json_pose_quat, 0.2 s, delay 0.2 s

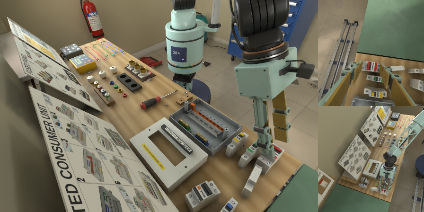R 891 588 106, 18 36 -91, 90 -44 0, 62. Base. Camera 1275 465 534, -63 -39 -67, -44 89 -10
{"arm": {"position": [0.891, 0.588, 0.106], "rotation": [0.110, -0.830, -0.517, -0.176], "gripper": 0.062}, "base": [0.000, 0.000, 0.000]}

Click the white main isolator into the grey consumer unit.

{"arm": {"position": [0.893, 0.588, 0.082], "rotation": [0.112, -0.832, -0.513, -0.179]}}
